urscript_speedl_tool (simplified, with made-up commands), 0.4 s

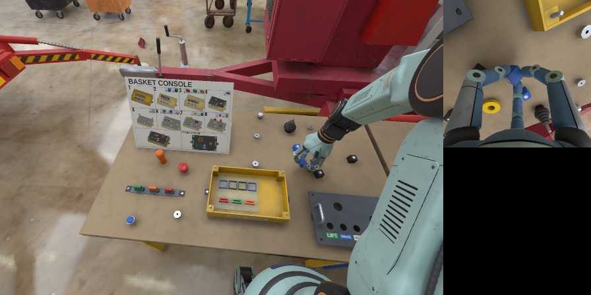R 315 631 378, -17 99 -1, -51 -7 86, 23, tips 0 -21 146, 14 8 145, -19 12 146. Base. Camera 701, 0 82 57, 100 0 0

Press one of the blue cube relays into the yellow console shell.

speedl(in_tool([0.004, 0.030, 0.027, 0.43, -0.73, 0.25]), a=5)
rq_move(240)
set_thumb([0.000, 0.000, 0.000])
set_index([0.000, 0.000, 0.000])
set_middle([0.000, 0.000, 0.000])
set_base([0.000, 0.000, 0.000])
